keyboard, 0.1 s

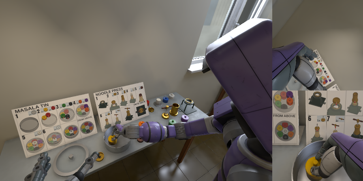R -110 730 533, -50 86 -10, -19 0 98, 11, tips 15 27 124, 15 64 125, 6 43 74, -10 40 66. L -136 298 156, 0 18 98, 99 -10 2, 96, tips 15 12 123, 21 -106 124, 4 -106 125, -13 -107 122. Base. Camera 1631, 3 55 84, 100 -6 0

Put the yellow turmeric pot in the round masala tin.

R> f1 x6 thumb 0 1 0 index 0 -2 0
